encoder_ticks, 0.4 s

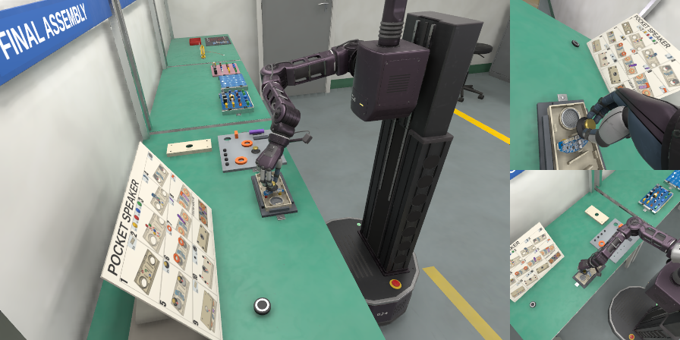R joints 82 4 -97 97 49 -63 61, 453 177 63, 0 0 -100, 74 67 -1, 16, tips 13 24 105, 20 52 105, 6 53 106, -8 36 48, -19 35 43. Torso joints 622. Base. Camera 590 924 624, -10 -82 -56, -99 15 -5
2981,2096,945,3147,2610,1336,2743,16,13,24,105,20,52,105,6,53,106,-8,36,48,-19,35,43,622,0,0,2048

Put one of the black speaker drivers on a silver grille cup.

2954,2036,939,3092,2582,1336,2754,1,13,34,103,19,49,104,5,47,104,-9,36,47,-18,35,43,622,0,0,2048
